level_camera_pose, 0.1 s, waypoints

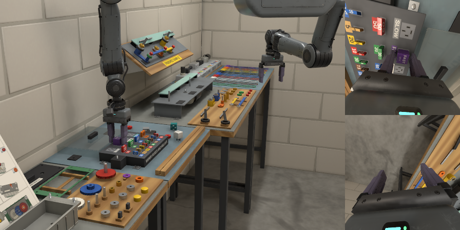R 486 434 2040, 0 100 0, -98 0 -21, 94. L -210 555 1515, 0 100 -1, -95 1 33, 42. Base. Camera 610, 0 29 96, 100 0 0
R622609760500600500402500479094 L448639629500600499405501533042 B500500500

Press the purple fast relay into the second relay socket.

L447639628501600499406501533043
